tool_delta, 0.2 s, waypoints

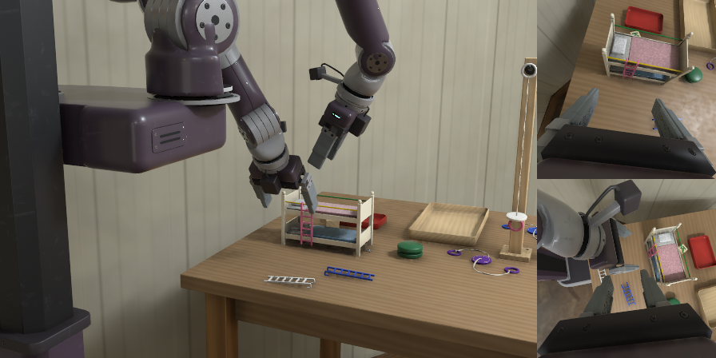R 105 243 1260, -37 87 33, 48 -13 87, 48. L 43 353 1325, 27 80 54, 90 0 -44, 94. Base. Camera 480, 0 22 97, 100 0 0

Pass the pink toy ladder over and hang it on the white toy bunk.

R500500500 L502501493500498500500 B500500500
